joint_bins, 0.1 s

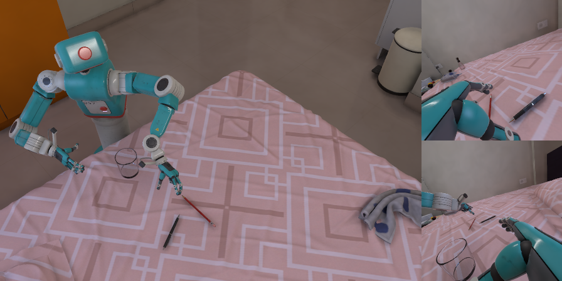R joints 62 33 -37 110 -91 52 -132, 394 24 145, -38 86 -35, 91 40 1, 63, tips 10 -25 70, 14 87 70, 2 88 71, -9 88 68, -20 83 54. L joints -30 126 28 95 43 -51 141, 513 333 119, 58 -5 -81, -36 -91 -20, 63, tips 10 8 81, 16 -70 82, 4 -69 82, -6 -26 44, -14 -26 39. Torso joints 16. Camera 1233 499 1181, -66 -2 -75, -3 100 -1

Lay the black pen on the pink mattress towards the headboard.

128 128 128 128 128 128 128 255 128 128 128 128 128 128 128 128 128 128 128 128 128 128 128 129 128 128 129 129 127 127 254 128 128 128 128 128 128 128 128 128 128 128 128 128 128 128 128
